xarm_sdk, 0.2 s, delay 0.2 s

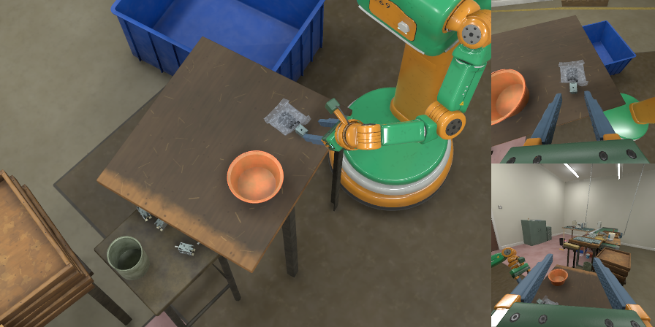R 298 -270 376, 88 47 -7, 47 -88 -2, 80. L 379 -2 77, 2 -66 -75, -100 -2 -1, 44. Camera 969 533 1699, -23 -34 -91, -71 70 -8
right.set_servo_cartesian([298.1, -269.9, 375.8, -163.1, -85.7, 11.1])
right.set_gripper_position(850)
left.set_servo_cartesian([378.8, -2.5, 77.4, -179.6, -41.4, -88.9])
left.set_gripper_position(468)

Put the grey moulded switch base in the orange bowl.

right.set_servo_cartesian([297.8, -269.4, 376.0, -164.0, -85.8, 12.1])
left.set_servo_cartesian([379.0, -8.3, 69.9, -179.7, -39.8, -89.8])
left.set_gripper_position(436)
